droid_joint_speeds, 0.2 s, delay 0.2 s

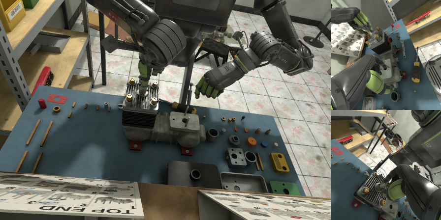R joints 97 25 -103 78 125 -107 -132, 430 -146 250, 0 1 -100, -99 -11 0, 8, tips 15 30 124, 16 64 126, 6 43 74, -10 40 66, -21 39 59. L joints 40 40 -46 124 67 -77 -8, 371 73 182, -1 0 -100, -31 95 0, 39, tips 15 -10 124, 15 -84 125, 7 -43 74, -10 -40 66, -21 -39 60. Torso joints 455. Base. Camera 892 -154 662, -66 13 -74, -1 98 18

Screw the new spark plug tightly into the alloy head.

[0.00, 0.00, 0.00, -0.01, 0.00, 0.00, 0.00, 1.00, 0.000, 0.014, 0.000, 0.003, -0.012, 0.000, 0.000, 0.000, 0.000, 0.000, 0.000, 0.000, 0.000, 0.000, 0.000, 0.00, 0.00, 0.00, 0.00, 0.00, 0.00, 0.00, 0.59, 0.000, 0.000, 0.000, 0.000, 0.000, 0.000, 0.000, 0.000, 0.000, 0.000, 0.000, 0.000, 0.000, 0.000, 0.000, 0.000, 0.000, 0.000, 0.00]
